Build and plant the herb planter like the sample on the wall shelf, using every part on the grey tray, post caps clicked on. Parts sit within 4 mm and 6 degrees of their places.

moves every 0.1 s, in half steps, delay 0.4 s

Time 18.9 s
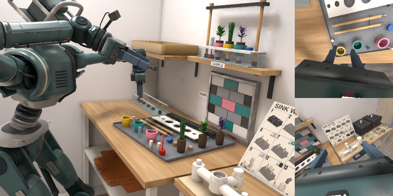C514 R504525453592540499499500400110e393514410 L498587610508599507517506402042e448542662

L514532603502484493500
L514530605502484493500
L515528607504482492500
L517524606503482491500
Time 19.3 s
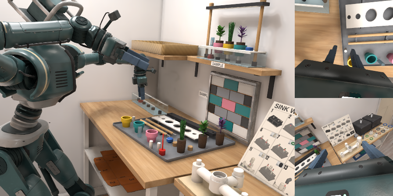C514 R504525453592540499499500400110e393514410 L501595633511599511529507405042e434544668

L517522606503482491500
L517520608504482492500
L517518608502482493500
L517514608501482491500
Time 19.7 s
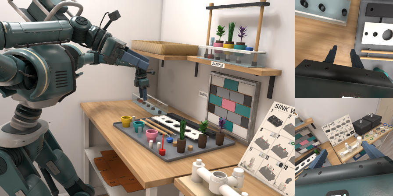C514 R504525453592540499499500400110e393514410 L503601656514598514541507409042e425545671

L520508609502482489500
L521504607502482489500
L521500605501482491500
L520498597501482491500
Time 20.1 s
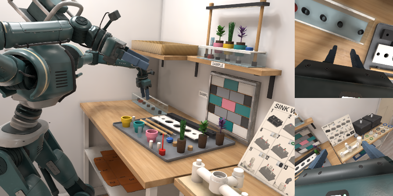C514 R504525453592540499499500400110e393514410 L507606679518597518553506416042e422545671

L518500585501484491500
L514504561502488493500e529500492
L511508539503494495500e521498495
L506506519501498497500
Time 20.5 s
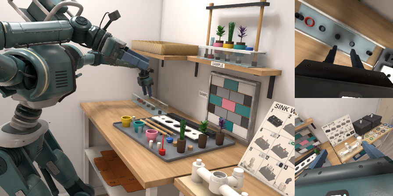C514 R504525453592540499499500400110e393514410 L510606703522595521564502424042e426546671

hold
hold
hold
hold
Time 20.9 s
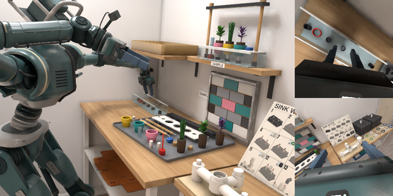C514 R504526453592540499499501400110e393513410 L512607715524594524570500429042e432546669

L501518497
L501536496
L500554494
L498562494
L499562496
